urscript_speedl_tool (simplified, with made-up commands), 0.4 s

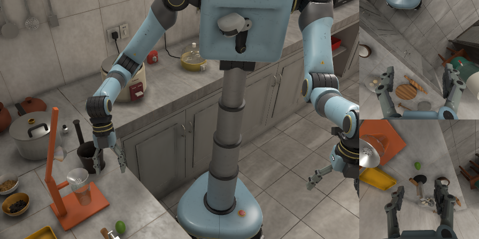R -241 838 738, 10 93 -35, 99 -7 11, 70. L 409 701 544, 0 100 0, 99 0 -11, 104. Camera 1084, 0 64 77, 100 1 0

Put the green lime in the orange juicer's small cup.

right: speedl(in_tool([-0.013, 0.005, 0.220, 0.04, 0.02, -0.09]), a=5)
right: rq_move(83)
left: speedl(in_tool([0.000, 0.000, 0.000, 0.00, 0.00, 0.00]), a=5)
left: rq_move(0)
